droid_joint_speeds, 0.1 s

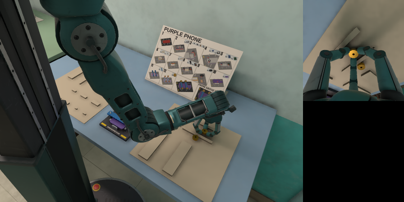R joints -22 15 89 31 -78 128, 455 212 17, 0 0 -100, -27 -96 0, 23, tips 0 -20 152, 17 10 152, -17 10 152. Torso joints 731. Base. Camera 212 -382 719, 0 73 -68, 100 5 6

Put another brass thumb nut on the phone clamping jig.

[0.00, 0.00, 0.00, 0.00, 0.00, 0.00, 0.96, 0.000, 0.025, -0.004, -0.020, -0.011, -0.007, 0.025, -0.016, -0.011, 0.000, 0.000, 0.000, 0.00]
